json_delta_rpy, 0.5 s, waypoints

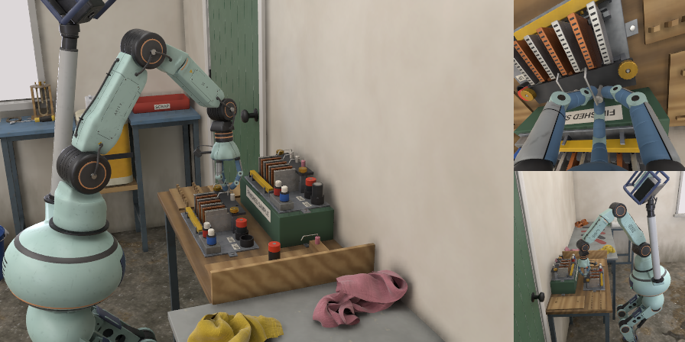R 413 116 100, 0 -14 -99, 76 65 -9, 9, tips 0 -12 147, 10 6 146, -12 7 146. Base. Camera -87 -1645 782, 31 89 -33, 94 -33 -1

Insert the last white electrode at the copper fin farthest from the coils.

{"arm": {"position": {"x": 0.1, "y": -0.1, "z": -12.1}, "grip": 0.00, "thumb": {"thumb_x": 0.0, "thumb_y": 8.2, "thumb_z": -3.9}, "index": {"index_x": -9.1, "index_y": -6.2, "index_z": -5.2}, "middle": {"middle_x": 8.3, "middle_y": -6.0, "middle_z": -5.0}}}
